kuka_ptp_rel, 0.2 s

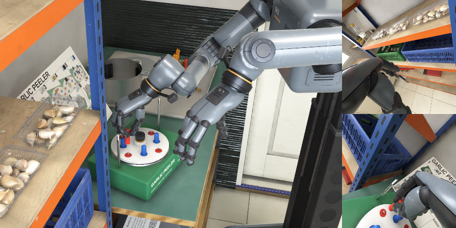R joints 42 12 -56 92 7 -80 59, 581 91 179, 7 1 -100, 98 17 7, 2, tips 17 37 123, 24 52 123, 6 60 125, -14 43 56. L joints 65 134 -65 123 -88 55 -134, 427 431 384, 0 -1 -100, -87 -50 1, 96, tips 17 13 122, 29 -106 123, 6 -107 125, -18 -107 121. Torso joints 742. Base. Camera 593 1201 958, -10 -83 -54, -99 10 3

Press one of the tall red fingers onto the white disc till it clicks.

R: PTP_REL {A1 0.35, A2 0.23, A3 -1.06, A4 -0.56, A5 0.04, A6 0.34, A7 0.73}
R: GRIP(0.0)
L: PTP_REL {A1 -0.04, A2 0.00, A3 -0.08, A4 0.03, A5 -0.06, A6 -0.11, A7 0.03}
